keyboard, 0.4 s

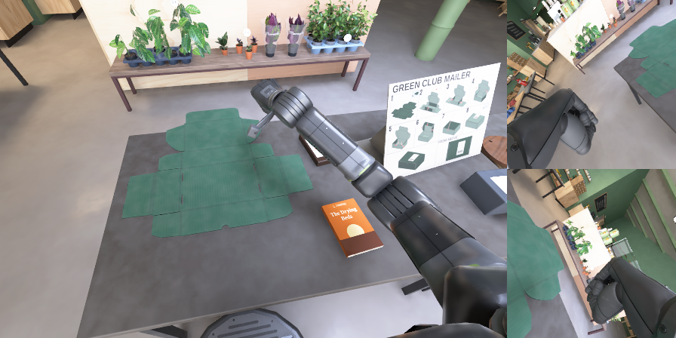R 37 430 611, 11 81 58, -60 -41 69, 0, tips 21 44 80, 17 48 125, 7 43 74, -10 40 66, -22 39 60. L -551 278 191, 0 100 0, 18 0 -98, 0, tips 21 -44 80, 17 -48 125, 6 -44 74, -10 -40 67, -22 -39 60. Base. Head -10 48. Camera 595, 1 77 64, 100 -1 0

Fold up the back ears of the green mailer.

R> d43 f44 s22 k15 e10 j3
